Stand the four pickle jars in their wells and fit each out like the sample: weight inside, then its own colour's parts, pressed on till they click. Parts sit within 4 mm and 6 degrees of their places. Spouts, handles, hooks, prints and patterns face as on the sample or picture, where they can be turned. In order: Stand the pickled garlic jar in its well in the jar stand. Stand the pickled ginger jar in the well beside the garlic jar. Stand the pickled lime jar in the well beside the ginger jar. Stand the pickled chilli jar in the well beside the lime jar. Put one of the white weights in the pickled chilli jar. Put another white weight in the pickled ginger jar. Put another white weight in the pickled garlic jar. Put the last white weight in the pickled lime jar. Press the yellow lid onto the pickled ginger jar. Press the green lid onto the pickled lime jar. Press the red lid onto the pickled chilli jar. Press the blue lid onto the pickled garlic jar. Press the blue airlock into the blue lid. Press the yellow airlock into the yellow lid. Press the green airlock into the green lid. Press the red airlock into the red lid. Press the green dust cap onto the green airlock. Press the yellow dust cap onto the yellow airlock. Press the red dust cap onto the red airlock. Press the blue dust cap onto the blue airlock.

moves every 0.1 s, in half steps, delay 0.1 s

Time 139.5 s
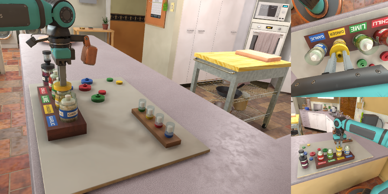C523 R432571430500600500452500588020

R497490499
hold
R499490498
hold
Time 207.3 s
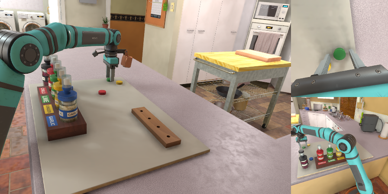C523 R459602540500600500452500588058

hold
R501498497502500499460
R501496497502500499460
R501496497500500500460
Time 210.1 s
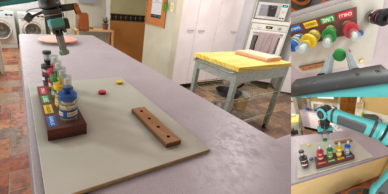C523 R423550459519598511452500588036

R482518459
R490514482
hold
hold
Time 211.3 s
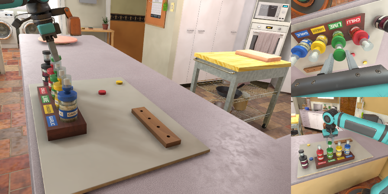C523 R420555450520597511452500588036

R500504500489500522500
R499506498481500532500
R497510499479500534500
R496516498485500525500
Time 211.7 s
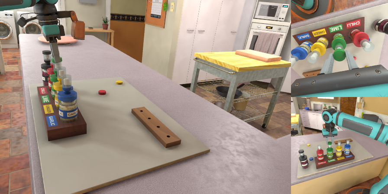C523 R421556450509599505452500588036

R496522498
R498524497
R499532498
hold
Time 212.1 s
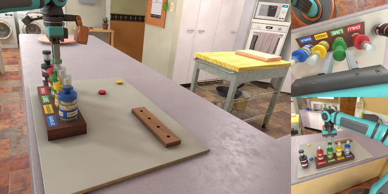C523 R420557450501600501452500588036

R498528501
R497510499
R497492499
R497488499
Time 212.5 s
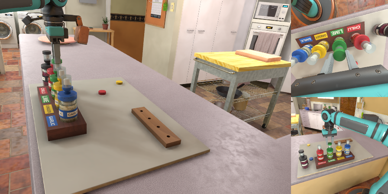C523 R420557450500600500452500588036

hold
hold
hold
hold
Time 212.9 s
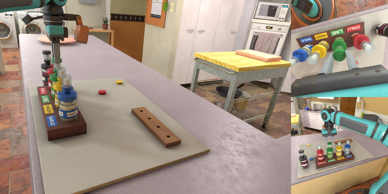C523 R420556450500600500452500588036

hold
R499498498
R499502498500500500515
R499504498
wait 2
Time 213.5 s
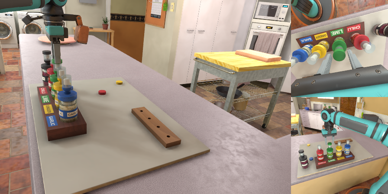C523 R420557450501600500452500588051

R499494498
R499472498
R503450505
R517446525
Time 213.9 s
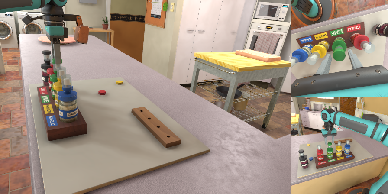C523 R420556450500600500452500588051

R534460552500500500508
R551494581
R562522600
R567544607
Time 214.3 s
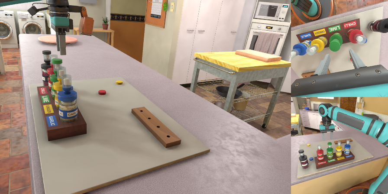C523 R425549457500600500452500588059

R569556608
R568560606
R569560608
R569560608
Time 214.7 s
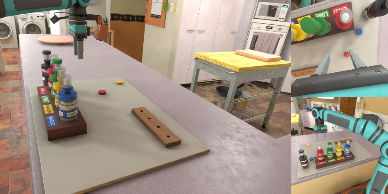C523 R436558475500600500452500588059

R569560608
R568560606
R568560606
R568560606
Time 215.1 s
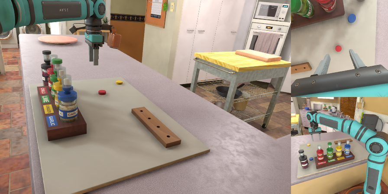C523 R448568493500600500452500588059

R571560606
R571560606
R571562606
R567564604
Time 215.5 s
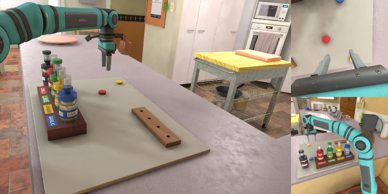C523 R459578511500600500452500588059

R563568598
R551566581
R538560559
R520540532
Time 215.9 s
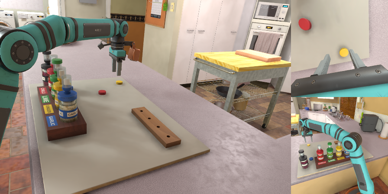C523 R470589527500600499452501588059

hold
R501502502
hold
hold
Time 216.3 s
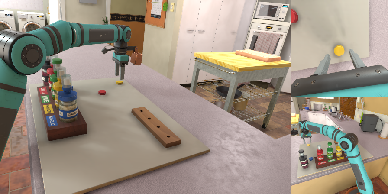C523 R473595532500600500452500588059

hold
R501524497
R502548496
R502554496
R501538497
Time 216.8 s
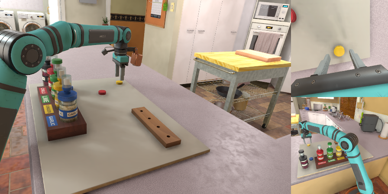C523 R473598532500600500452500588059

R498514497
R498504497
hold
R501498497500500500460
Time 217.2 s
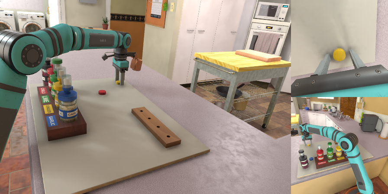C523 R473603532500600500452500588059

R499496498500500500460
R499496498500500500460
R499496498500500500464
R499492496
